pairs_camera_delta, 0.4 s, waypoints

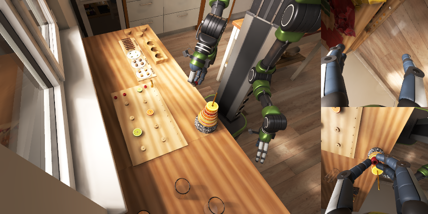R 159 -112 787, 5 64 77, 68 -59 44, 8, tips 0 -15 145, 12 12 147, -12 10 147. L 542 247 973, -8 90 43, 39 -37 84, 126, tips 0 75 145, 12 -74 147, -12 -74 147. Base. Camera 1640, 0 -61 -79

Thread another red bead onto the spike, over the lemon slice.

R: position x=+67 y=+18 z=-65 rotation rx=-0.6 ry=-4.2 rz=-6.2 grip=-8 thumb thumb_x=+0 thumb_y=+6 thumb_z=-2 index index_x=+0 index_y=-6 index_z=-2 middle middle_x=+0 middle_y=-5 middle_z=-2 | L: position x=+0 y=+0 z=+0 | base forward=+0 left=+0 turn_left=+0.0
